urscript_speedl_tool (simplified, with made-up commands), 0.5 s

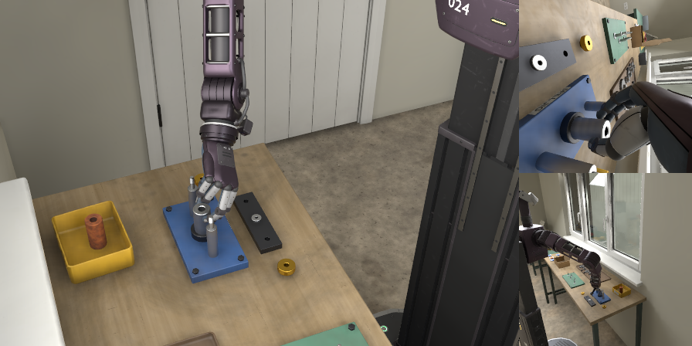R -94 868 908, -49 82 -29, 48 -2 -88, 26, tips 13 19 104, 20 56 105, 6 59 106, -8 36 47, -18 35 43. Base. Camera 939, 0 65 76, 100 0 0

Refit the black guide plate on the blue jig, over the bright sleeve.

speedl(in_tool([-0.012, 0.000, -0.142, -0.02, 0.01, -0.05]), a=5)
rq_move(108)
set_thumb([0.000, -0.017, 0.000])
set_index([0.000, 0.022, 0.000])
set_middle([-0.001, 0.017, -0.001])
set_ring([0.000, -0.004, 0.007])
set_little([0.000, -0.002, 0.010])
set_base([0.000, 0.000, 0.000])
